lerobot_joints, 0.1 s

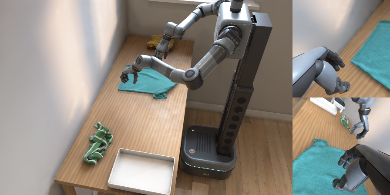R joints 31 60 -56 128 52 -51 10, 458 -66 167, 0 0 -100, 49 87 -1, 39, tips 17 19 123, 26 74 125, 6 75 125, -15 75 121. L joints 38 55 -54 98 41 -50 37, 634 198 143, 0 2 -100, -95 31 1, 41, tips 17 -18 124, 26 -76 125, 6 -76 125, -15 -76 121. Torso joints 816. Base. Camera 292 1527 1208, 13 -74 -66, -98 -18 1
{"right_j1.pos": 31.4, "right_j2.pos": 60.0, "right_j3.pos": -56.1, "right_j4.pos": 127.9, "right_j5.pos": 51.7, "right_j6.pos": -51.3, "right_j7.pos": 9.8, "right_grip.pos": 41, "right_thumb_x.pos": 17.0, "right_thumb_y.pos": 19.2, "right_thumb_z.pos": 123.5, "right_index_x.pos": 26.0, "right_index_y.pos": 74.3, "right_index_z.pos": 124.8, "right_middle_x.pos": 5.6, "right_middle_y.pos": 75.5, "right_middle_z.pos": 124.6, "right_ring_x.pos": -15.1, "right_ring_y.pos": 74.9, "right_ring_z.pos": 120.8, "left_j1.pos": 37.6, "left_j2.pos": 55.1, "left_j3.pos": -54.4, "left_j4.pos": 98.3, "left_j5.pos": 41.4, "left_j6.pos": -49.6, "left_j7.pos": 36.7, "left_grip.pos": 43, "left_thumb_x.pos": 16.7, "left_thumb_y.pos": -18.0, "left_thumb_z.pos": 123.7, "left_index_x.pos": 26.2, "left_index_y.pos": -75.8, "left_index_z.pos": 125.0, "left_middle_x.pos": 5.6, "left_middle_y.pos": -75.5, "left_middle_z.pos": 124.7, "left_ring_x.pos": -15.2, "left_ring_y.pos": -75.9, "left_ring_z.pos": 120.9, "t1.pos": 815.6, "forward.pos": 0.0, "left.pos": 0.0, "turn_left.pos": 0.0}

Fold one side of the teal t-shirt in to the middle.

{"right_j1.pos": 34.3, "right_j2.pos": 54.2, "right_j3.pos": -59.5, "right_j4.pos": 125.2, "right_j5.pos": 51.9, "right_j6.pos": -52.2, "right_j7.pos": 6.6, "right_grip.pos": 37, "right_thumb_x.pos": 17.0, "right_thumb_y.pos": 23.2, "right_thumb_z.pos": 123.5, "right_index_x.pos": 26.0, "right_index_y.pos": 72.3, "right_index_z.pos": 124.8, "right_middle_x.pos": 5.6, "right_middle_y.pos": 73.7, "right_middle_z.pos": 124.6, "right_ring_x.pos": -15.1, "right_ring_y.pos": 73.3, "right_ring_z.pos": 120.8, "left_j1.pos": 40.2, "left_j2.pos": 49.7, "left_j3.pos": -55.5, "left_j4.pos": 91.5, "left_j5.pos": 39.6, "left_j6.pos": -49.4, "left_j7.pos": 37.3, "left_grip.pos": 42, "left_thumb_x.pos": 16.7, "left_thumb_y.pos": -19.0, "left_thumb_z.pos": 123.7, "left_index_x.pos": 26.1, "left_index_y.pos": -74.7, "left_index_z.pos": 125.0, "left_middle_x.pos": 5.6, "left_middle_y.pos": -75.5, "left_middle_z.pos": 124.8, "left_ring_x.pos": -15.2, "left_ring_y.pos": -75.1, "left_ring_z.pos": 120.9, "t1.pos": 815.6, "forward.pos": 0.1, "left.pos": 0.0, "turn_left.pos": 0.0}
